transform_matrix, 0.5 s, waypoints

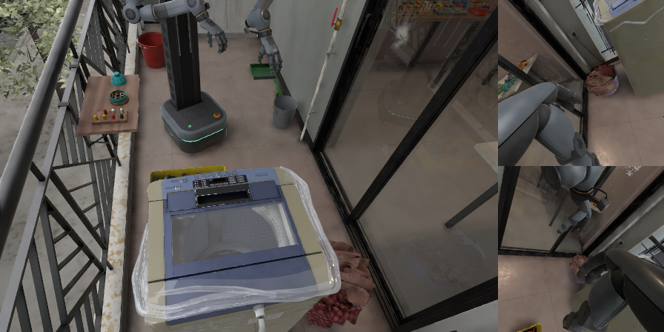R 419 -58 992, 8 3 -100, 93 34 9, 62, tips 16 8 124, 27 85 125, 6 86 125, -16 86 121. L 621 114 946, 0 0 -100, -100 0 0, 96, tips 17 13 122, 29 -106 123, 6 -107 125, -18 -107 121. Base. Camera 1599 -825 1770, -46 43 -77, 60 80 9
right matrix: -0.346 0.934 0.083 0.419 0.938 0.345 0.033 -0.058 0.002 0.090 -0.996 0.992; gripper: 0.062; thumb: 0.016 0.008 0.124; index: 0.027 0.085 0.125; middle: 0.006 0.086 0.125; ring: -0.016 0.086 0.121
left matrix: 0.001 -1.000 0.000 0.621 -1.000 -0.001 0.000 0.114 0.000 0.000 -1.000 0.946; gripper: 0.096; thumb: 0.017 0.013 0.122; index: 0.029 -0.106 0.123; middle: 0.006 -0.107 0.125; ring: -0.018 -0.107 0.121
base: 0.000 0.000 0.000

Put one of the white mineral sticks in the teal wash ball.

right matrix: -0.346 0.934 0.083 0.419 0.938 0.345 0.033 -0.059 0.002 0.089 -0.996 0.992; thumb: 0.017 0.007 0.124; index: 0.027 0.086 0.125
left matrix: 0.001 -1.000 0.000 0.620 -1.000 -0.001 0.000 0.113 0.000 0.000 -1.000 0.946
base: 0.032 -0.004 -0.271
